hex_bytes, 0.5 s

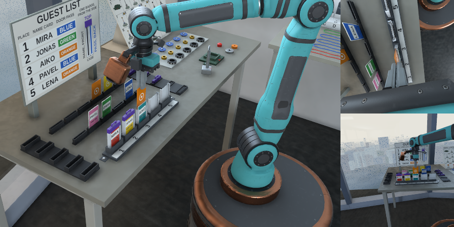R -59 713 1198, 0 100 0, 87 0 -50, 1. Camera 1666, 3 57 82, 100 -6 0

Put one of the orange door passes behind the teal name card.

7FF810A49800800800FFF
